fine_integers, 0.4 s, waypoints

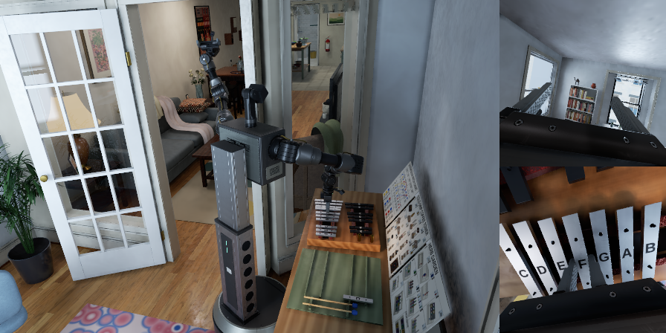R 468 -214 77, 0 0 -100, -81 -59 0, 21. L 175 491 1081, -63 -71 33, -75 66 -3, 110. Base. Camera -1086 -1409 1241, 57 71 -40, 76 -64 -6
46795,-21447,7673,-27939,14294,-47,2097,17501,49121,108097,5020,-11709,7587,11000,0,0,0

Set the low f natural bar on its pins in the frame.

46831,-21509,6883,-27945,14286,-59,1186,17518,49162,108088,5017,-11709,7585,11000,-3,-8,-4
